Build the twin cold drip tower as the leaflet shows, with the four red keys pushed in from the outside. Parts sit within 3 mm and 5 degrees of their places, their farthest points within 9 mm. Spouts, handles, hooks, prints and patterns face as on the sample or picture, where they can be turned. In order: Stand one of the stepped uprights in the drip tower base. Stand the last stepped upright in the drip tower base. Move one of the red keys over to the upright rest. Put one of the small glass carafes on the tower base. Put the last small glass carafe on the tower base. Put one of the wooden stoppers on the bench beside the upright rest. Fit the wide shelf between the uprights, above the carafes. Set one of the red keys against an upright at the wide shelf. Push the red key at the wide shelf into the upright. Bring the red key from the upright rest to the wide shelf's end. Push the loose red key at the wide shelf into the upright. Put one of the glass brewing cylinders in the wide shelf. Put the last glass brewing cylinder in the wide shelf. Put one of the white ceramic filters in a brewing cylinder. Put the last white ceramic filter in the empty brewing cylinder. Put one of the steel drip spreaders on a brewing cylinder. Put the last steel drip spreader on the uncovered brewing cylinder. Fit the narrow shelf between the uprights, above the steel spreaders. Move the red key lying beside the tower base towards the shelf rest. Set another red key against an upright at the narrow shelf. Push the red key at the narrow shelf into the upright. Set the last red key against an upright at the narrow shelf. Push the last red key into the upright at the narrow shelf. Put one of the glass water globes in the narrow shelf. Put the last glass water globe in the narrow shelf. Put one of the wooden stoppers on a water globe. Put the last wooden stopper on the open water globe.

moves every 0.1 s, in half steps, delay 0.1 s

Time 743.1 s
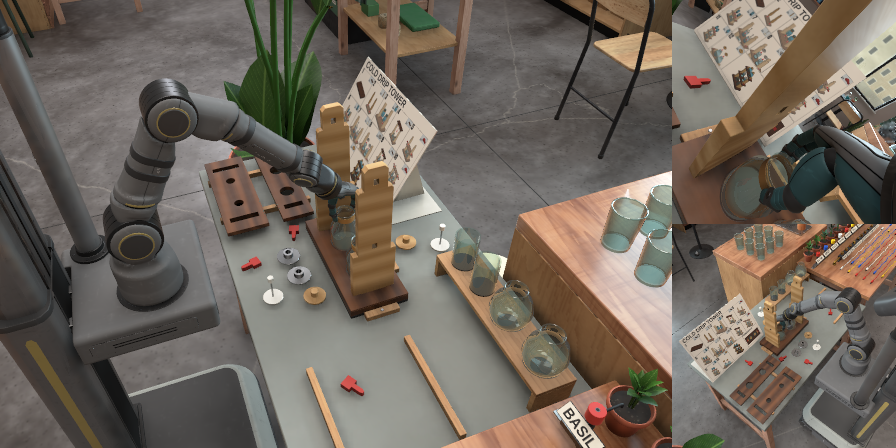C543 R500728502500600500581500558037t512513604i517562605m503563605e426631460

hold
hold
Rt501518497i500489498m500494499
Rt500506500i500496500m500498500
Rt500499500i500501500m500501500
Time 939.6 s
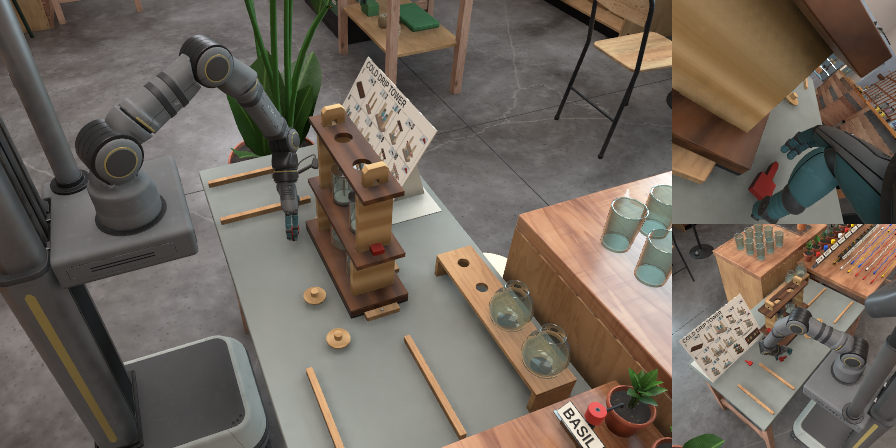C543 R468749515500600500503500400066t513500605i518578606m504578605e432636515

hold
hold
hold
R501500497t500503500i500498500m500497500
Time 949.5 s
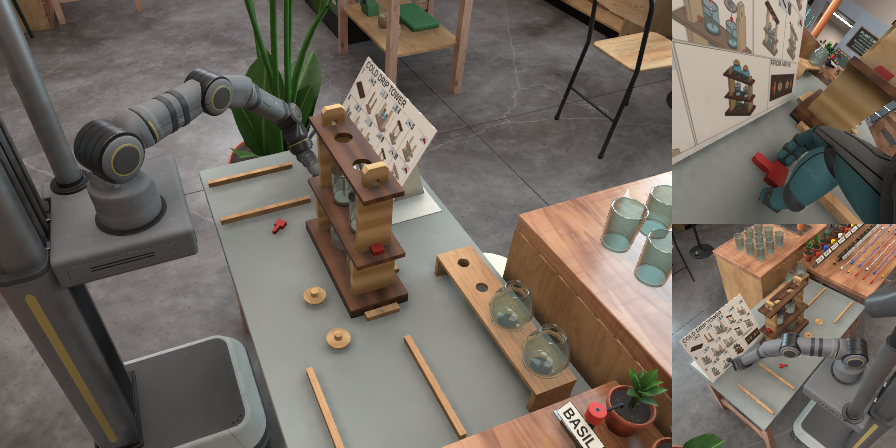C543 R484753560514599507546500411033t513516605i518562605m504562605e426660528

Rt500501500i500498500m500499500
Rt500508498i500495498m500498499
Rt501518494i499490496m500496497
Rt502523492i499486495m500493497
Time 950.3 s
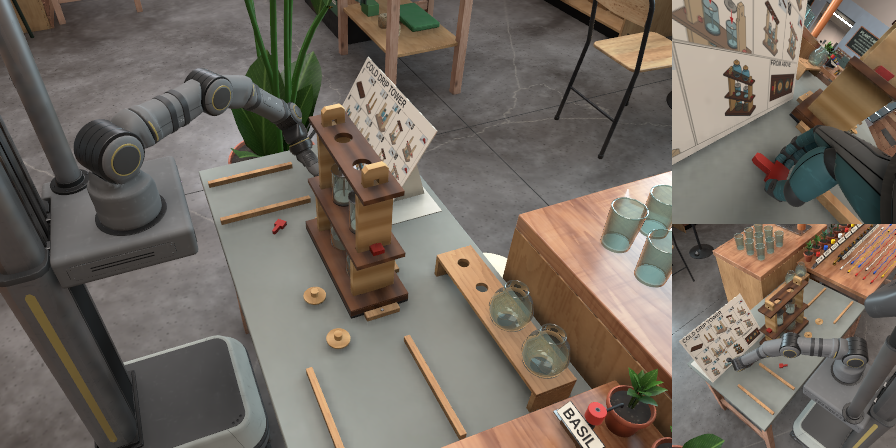C543 R484753560514599507546500411020t513523604i518556605m503557605e426660528

R502476499
R503450498500496500500
R506428494500490500500
R511400491500484500500e500406481
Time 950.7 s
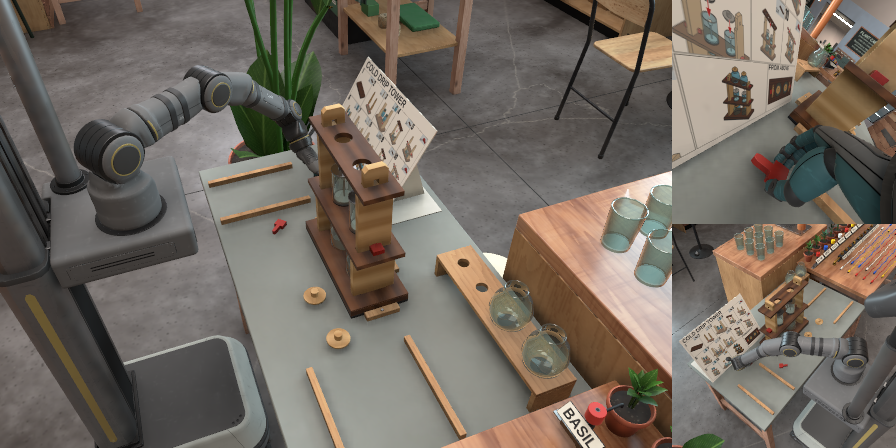C543 R484750560514599507547500412020t512523604i519556605m503557605e426657528

R518384487500480500500e499396468
R526372482500476500500
R532372476500474500500
R536372471500472500500
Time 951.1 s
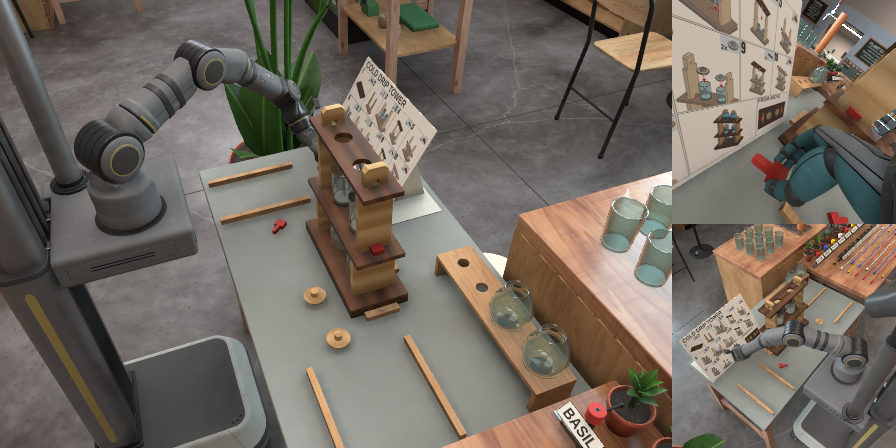C543 R488729558513599509558500418020t512523604i519556605m503557605e425635521

R540374465498472501500
R544376460498472501500
R544378457498470501500
R547380453500470500500
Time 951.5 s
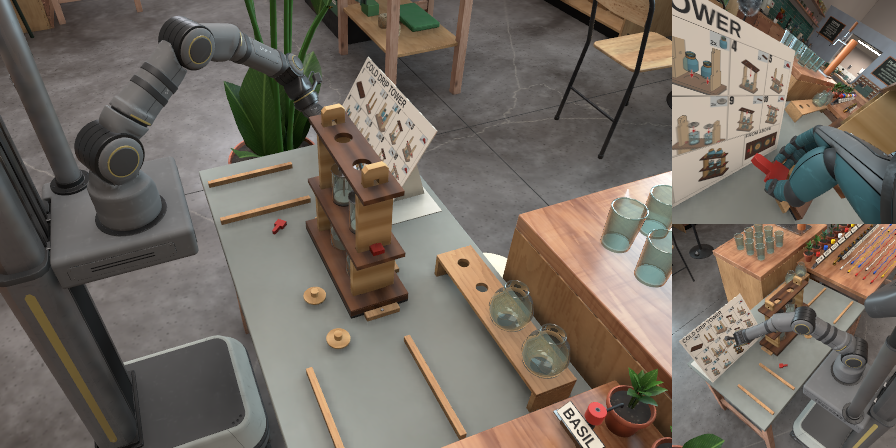C543 R493710553511599511569500428020t512523604i519556605m503557605e423624514

R546382449500470500500t504522493
R548384443500470500500
R547386439500468500500
R546388433500468500500
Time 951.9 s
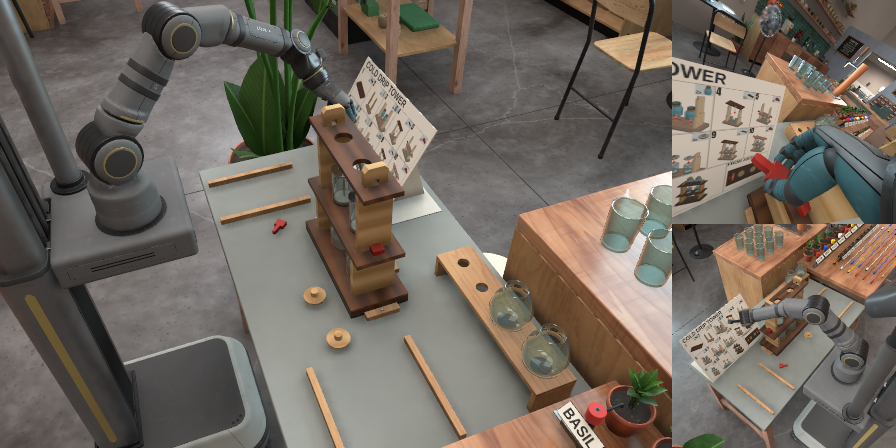C543 R501690545509599513581500441020t513523604i519556605m503556605e421613503

R546392428500466500500
R545396424500466500500
R545400419500466500500
R542404414500466500500
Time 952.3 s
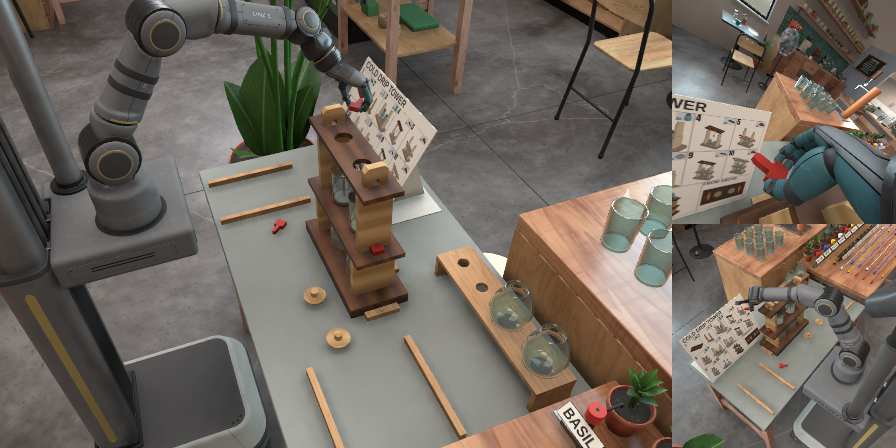C543 R510669532506599514592500460020t514523604i519555605m503556604e417606490

R540408406500468500500
R538414400500466500500t502523492m500493498
R537420394500466500500
R533428387500466500500
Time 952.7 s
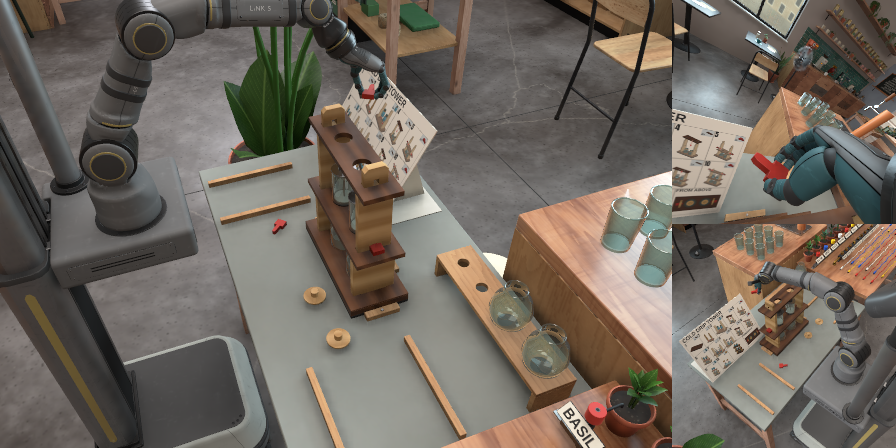C543 R516655518503599515597500476020t514523604i519555605m503556605e416604484

R528438383499468498500
R522448377499468498500
R519460372500468500500e519510442
R514476368500468500500e521516438
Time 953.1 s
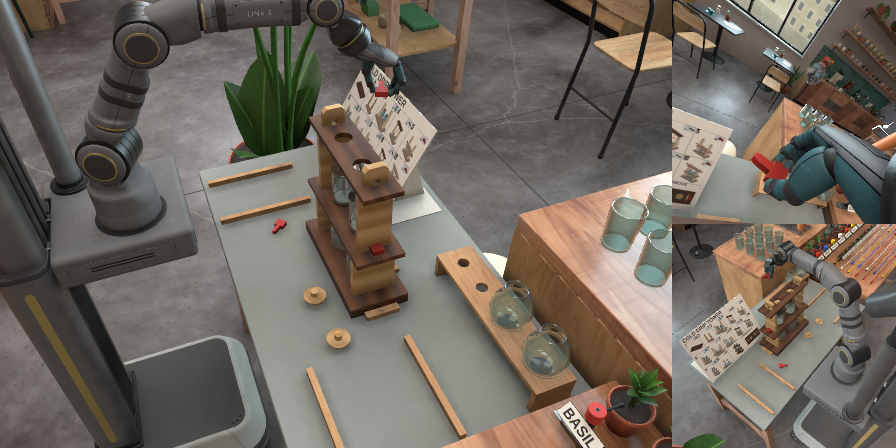C543 R521643496501599516600500498020t513523604i519555605m503556605e418604473

R511490366500470500500e522520436
R504510367500470500500
R497526371500472500500
R493548379500472500500
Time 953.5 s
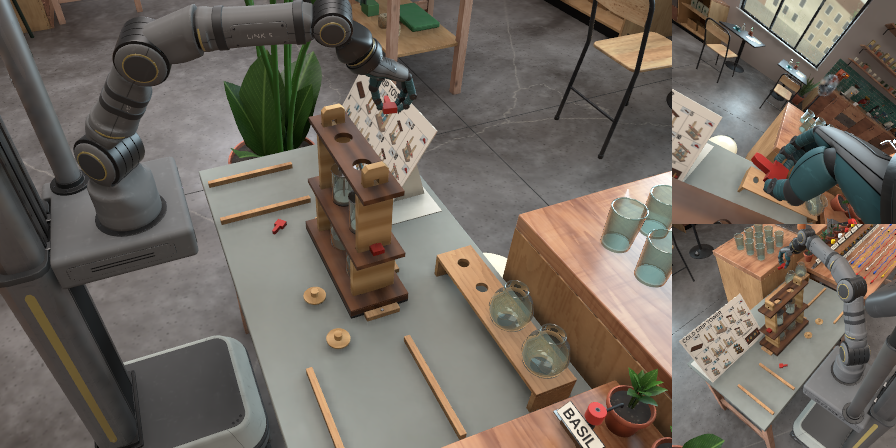C543 R522642473498599516599500516020t513523604i519555605m503556605e421608462

R489566388498474501500
R488588409498476501500
R488600430498480501500
R493596457500486500500
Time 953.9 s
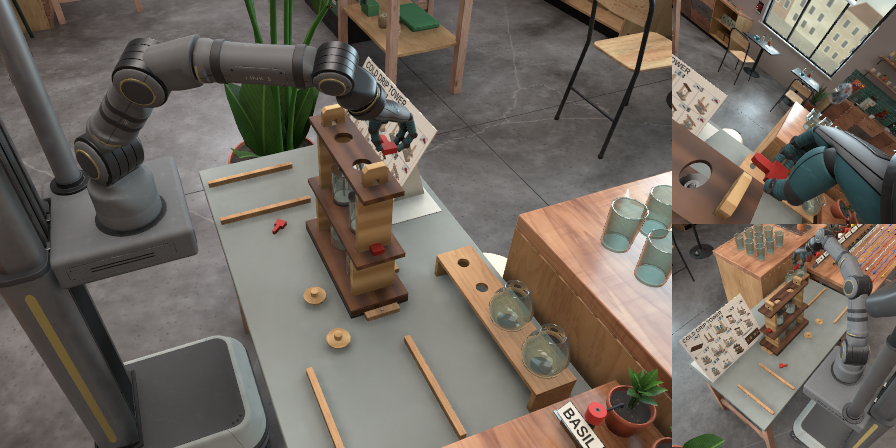C543 R520653455495599515595500531020t513523604i519555605m503556605e422612453

R497582479
R499560494
R499542498
R500522500
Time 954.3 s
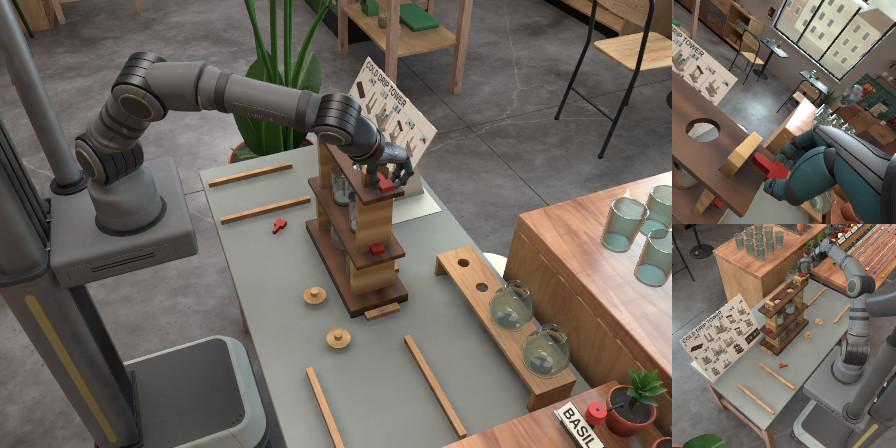C543 R520666451494599515594500535020t513523604i519555605m503556605e423614450

R500510500
hold
hold
hold
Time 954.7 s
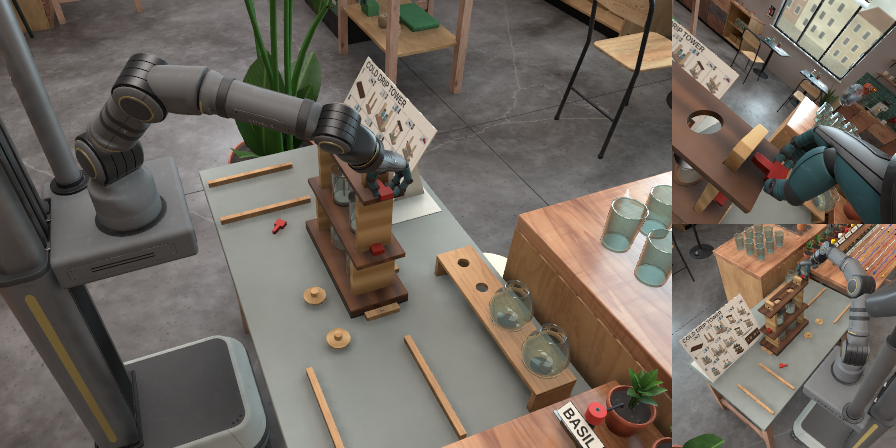C543 R519669451494599515594500535020t513523604i519555605m503556605e423614450

R501502502497500499500
R500504504
R500504507495500499500
R500504507
R500502507
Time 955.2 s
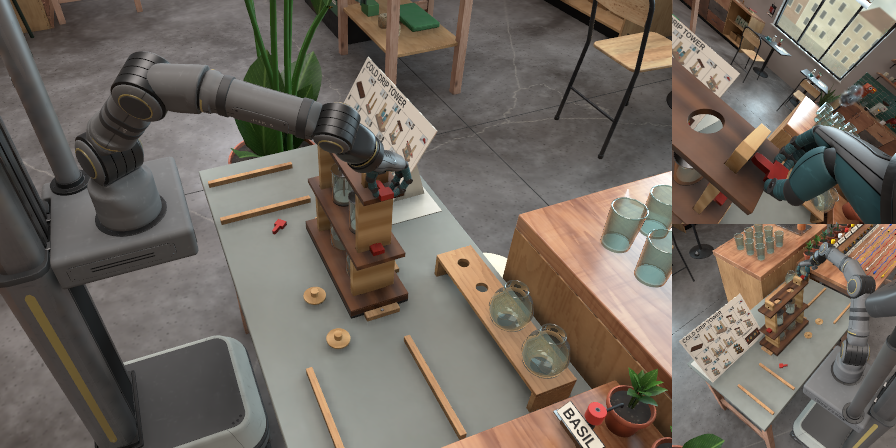C543 R519670451495599513594500535020t513523604i519555605m503556605e423614450

R500502507500502500500
hold
hold
hold
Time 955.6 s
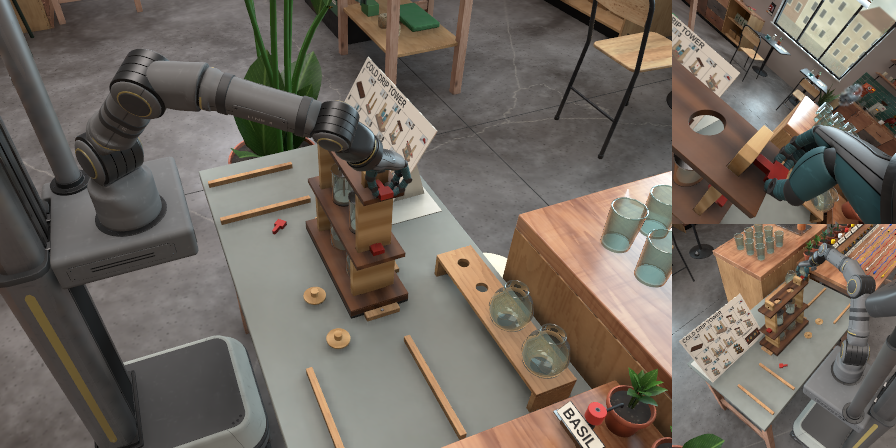C543 R519670452495599512594500534020t513523604i519555605m503556605e422613451

hold
hold
R498500501
hold
R499500503
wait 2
Rt501512497i499492498m501496499
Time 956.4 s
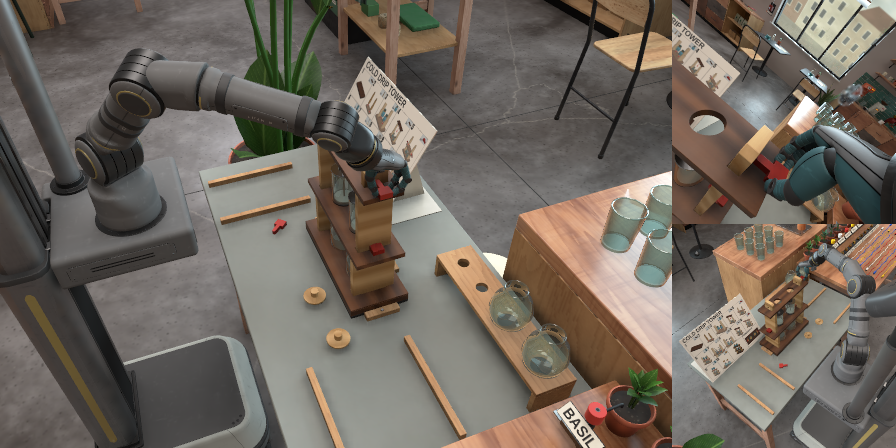C543 R519670453495599512594500534020t513523604i519555605m503556605e422613451

Rt501500500i500500501m500499500
Rt500499500i500501500m500501500
Rt500499500i500501500m499502500
Rt500499499i500502499m500502499
R500500500t500498500i500503500m500503500
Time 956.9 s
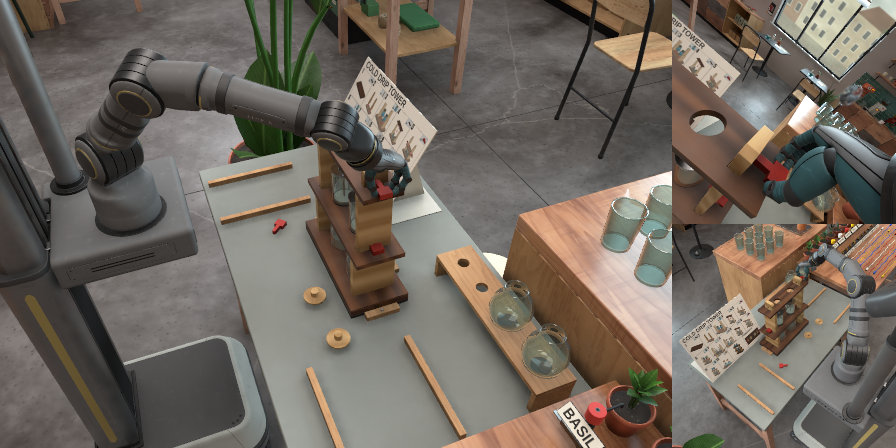C543 R519670453495599512594500534025t513520605i518558605m503558605e422613451

Rt500493500i500507500m500506500
R500500500t500494500i500505500
Rt500496500
Ri499501500
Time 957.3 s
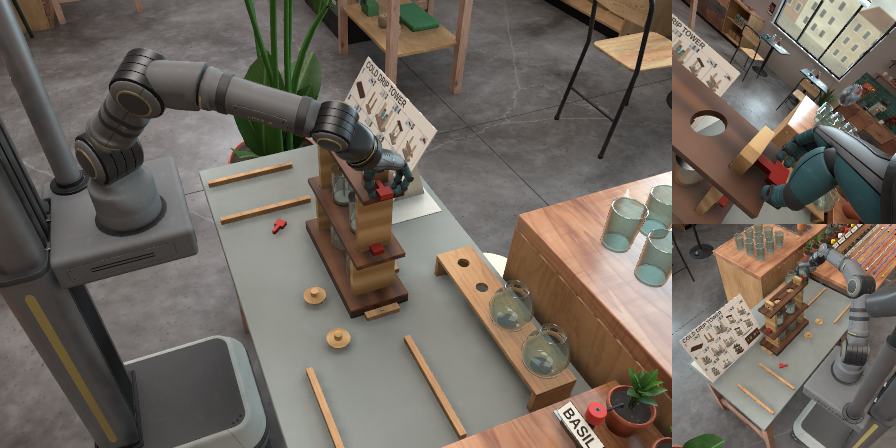C543 R519670453495599512594500534037t513514604i518563605m503564605e422613451

R502494499
R502486496
R502476492499496498500t500495500i500505500m500505500
R503468489497490495500t500490500i500511500m500511500
R500466488497480490500t500485500i500516500m500515500
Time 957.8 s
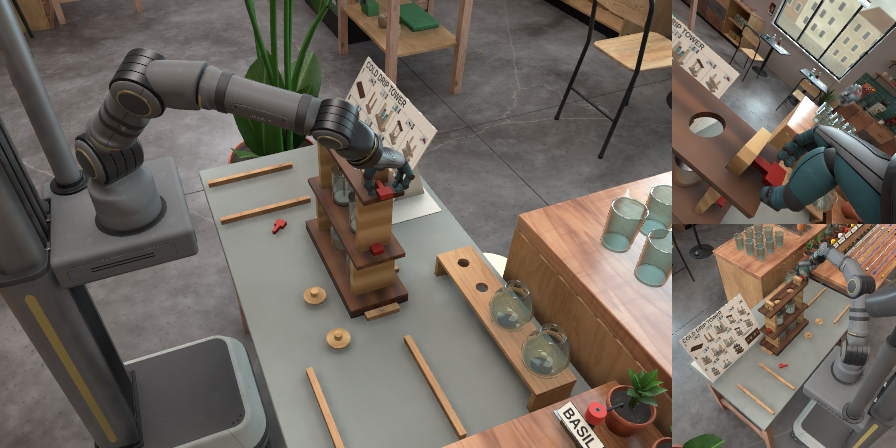C543 R519668452495599512594500535039t513513604i518565605m503565605e422613451

R498470489494472485500t500482500i500517500m500517500
R495476491493464481500t500486499i500513499m500514500
R491480493492462479500
R489482497492460479500t500497499
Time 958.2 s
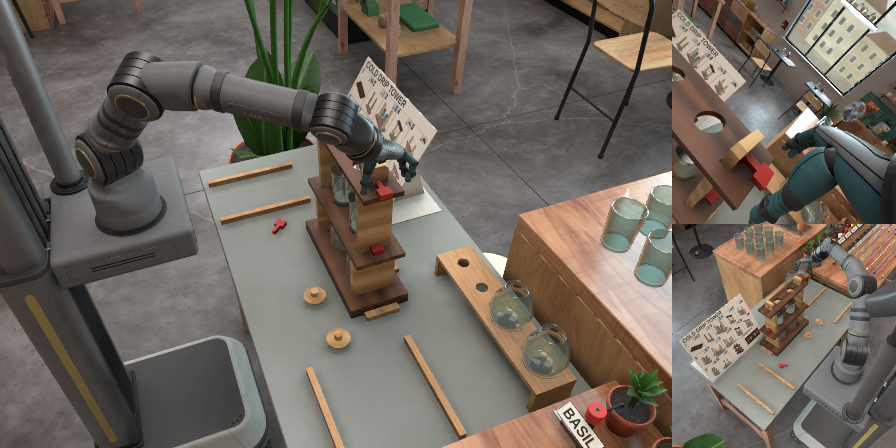C543 R519663450501600509588495548078t513494605i518585605m503584606e421613449

R487482498492460479500
R487484498492460479500
R487484498492460479500
R487486498492460479500
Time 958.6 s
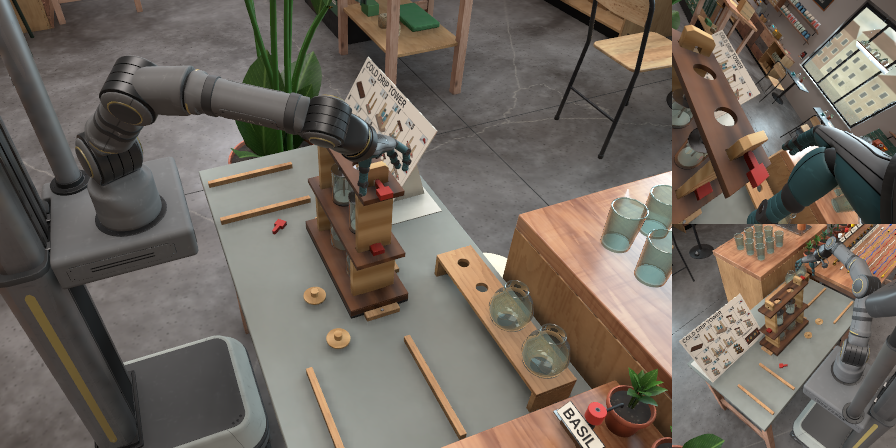C543 R517660449514599505570487570080t513491604i518584606m503588605e419614446

R487488501492460479500
R485488502492460479500
R483490503492462479500
R481490504492462479500
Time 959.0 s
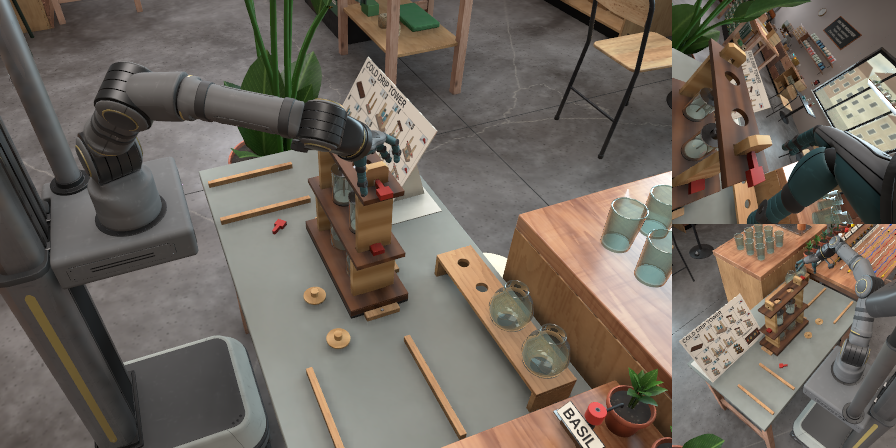C543 R515658449524597505553483583080t513491604i518584606m503588605e418615443

R482492506492460479500
R484494508490460480500
R484498508490460480500
R485500509492460479500
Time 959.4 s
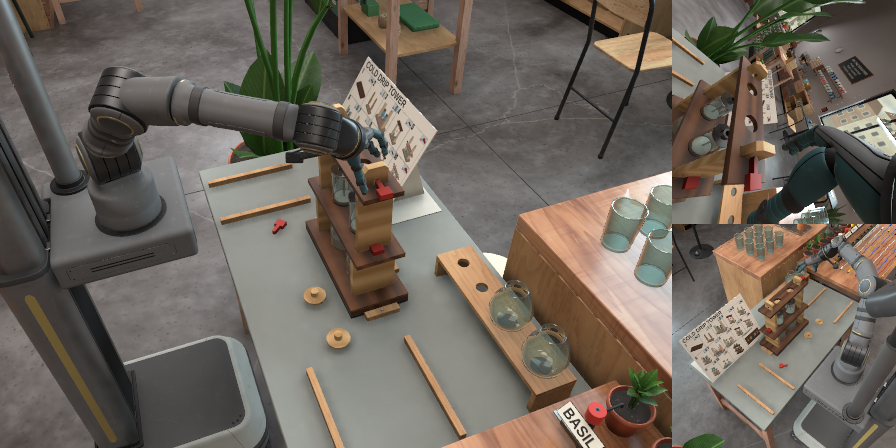C543 R513656450534594507530482594080t513491604i518584606m503588605e416615441

R483502510492460479500
R484504512492460479500
R487508513492460479500
R489510513492462479500
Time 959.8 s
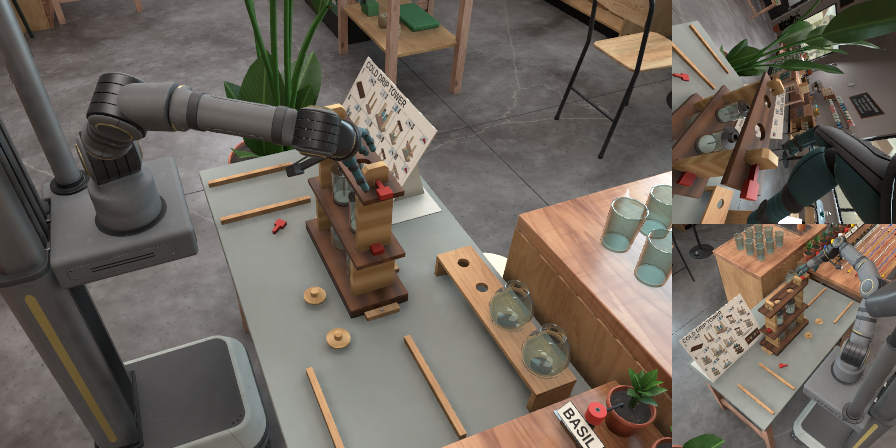C543 R510656452545589512501486599080t513491604i518584606m503588605e415617439

R491514512492462479500
R496516512491464482500
R500518512494468485500
R509522511496478489500
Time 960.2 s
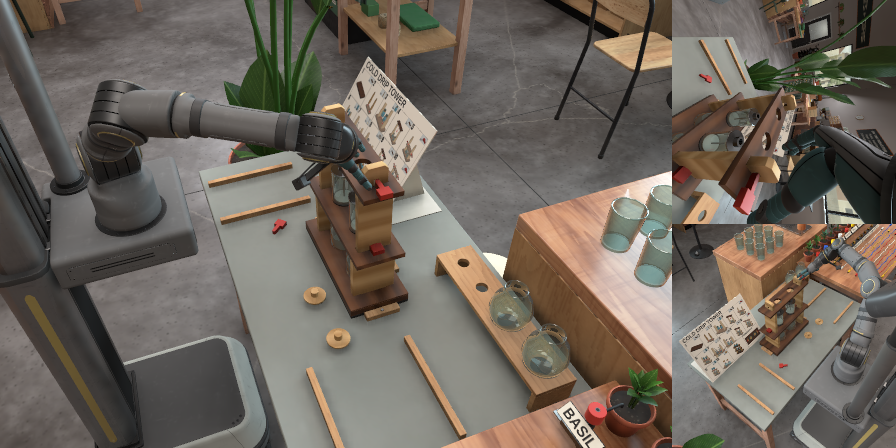C543 R508658454551584518480491598080t513491604i518584606m503588605e416618437

R516530511
R522536510498496497500
R527538510
R525536511
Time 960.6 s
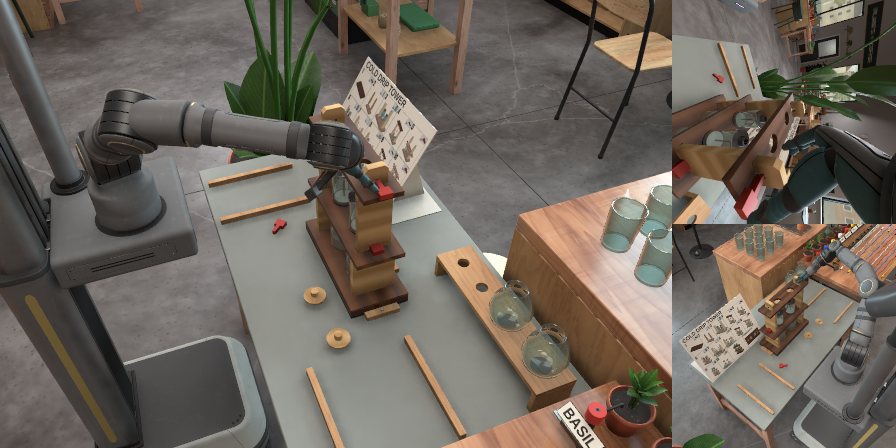C543 R511663456554582522470494595080t513491604i518584606m503588605e419622436

R522532510
R516524507500498500500t500508501i500499500m500495500
R510512501500492500500m500490500
R503504498500488500500t500507501i500500499m500495500
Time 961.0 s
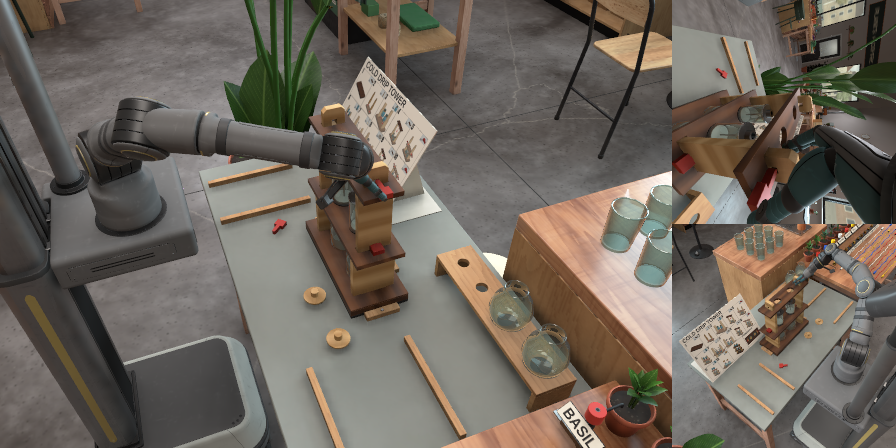C543 R515669457554582522470495595079t513493604i518583606m503587605e423625436

R502500496500486500500t500500501i500502499m500495500
R501502497500488500500t500504501i500505499m500499500
R502502496500488500500t501519501i500495501m500494500
R503500498500488500500t502536497i500483501m501489499
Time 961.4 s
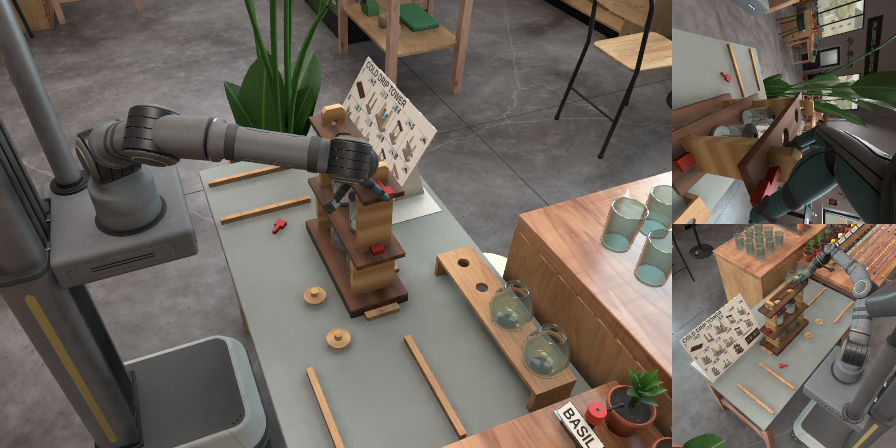C543 R515669457552582525463494593071t513497605i517581607m503580605e426628437

R502500499t503546491i499472501m501485499
R503500501501494502500t501533494i499480500m500492499
R502502499501496502500t501533492i499481499m500496499
R503502501t500528492i500485499m500499500
